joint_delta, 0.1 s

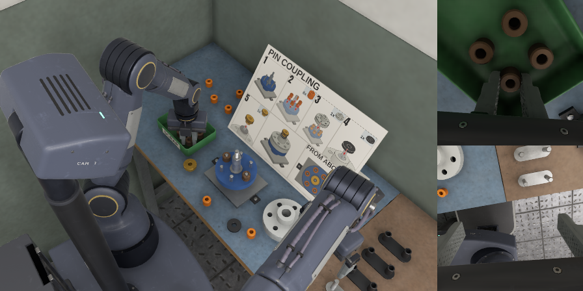R joints -10 -2 5 98 -19 89 17, 351 -230 276, 0 0 -100, 0 -100 0, 110. L joints -27 27 -54 118 5 37 24, 368 324 24, 0 0 -100, 77 -64 0, 23. Torso joints 487. Base. Camera -32 -420 1133, 34 49 -80, 82 -57 0

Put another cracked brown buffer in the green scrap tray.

L501501500500500499500511 B500500500
